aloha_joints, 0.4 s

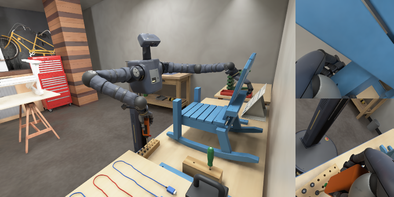R joints 19 97 -44 117 123 -71 -108, 279 -367 219, 1 0 -100, -47 88 0, 36, tips 14 21 124, 21 72 125, 4 72 125, -13 72 122, -27 68 109. L joints 81 35 -74 66 62 -62 27, 737 240 329, 4 -1 -100, -99 10 -4, 43, tips 15 -18 124, 21 -76 126, 3 -76 126, -13 -75 122, -28 -86 110. Torso joints 721. Base. Camera 825 -990 664, -60 74 -30, 79 61 -7
[1.421, 0.615, -1.288, 1.160, 1.085, -1.077, 0.475, 0.45, 0.015, -0.018, 0.124, 0.021, -0.076, 0.126, 0.003, -0.076, 0.126, -0.013, -0.075, 0.122, -0.028, -0.086, 0.110, 0.327, 1.688, -0.769, 2.048, 2.149, -1.240, -1.889, 0.38, 0.014, 0.021, 0.124, 0.021, 0.072, 0.125, 0.004, 0.072, 0.125, -0.013, 0.072, 0.122, -0.027, 0.068, 0.109, 0.721, 0.000, 0.000, 0.000]

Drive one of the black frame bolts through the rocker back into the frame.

[1.422, 0.625, -1.286, 1.182, 1.083, -1.072, 0.471, 0.30, 0.011, -0.061, 0.108, 0.021, -0.047, 0.117, 0.005, -0.062, 0.121, -0.012, -0.067, 0.120, -0.028, -0.088, 0.109, 0.323, 1.693, -0.779, 2.049, 2.148, -1.228, -1.899, 0.22, 0.016, 0.052, 0.114, 0.021, 0.055, 0.121, 0.004, 0.063, 0.122, -0.012, 0.068, 0.121, -0.027, 0.068, 0.109, 0.721, 0.000, 0.000, 0.000]
